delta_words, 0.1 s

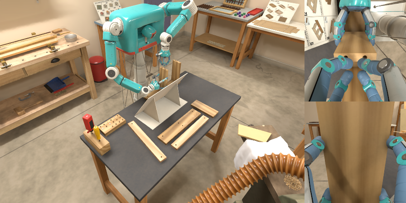R 95 925 1362, 71 -4 70, 52 71 -48, 108, tips 0 -60 124, 61 0 124, 0 61 124, -60 0 124. L 101 768 1367, -1 100 0, -100 -1 -1, 14, tips 0 14 123, 14 0 123, 0 -14 123, -14 0 123. Base. Camera 1033, 0 65 76, 100 -1 0

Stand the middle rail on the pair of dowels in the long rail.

R right 0 tipaway 0 close 15t500529499i458500495m500457495r542500494 L down 1 open 1i500500501m500500500r500500500
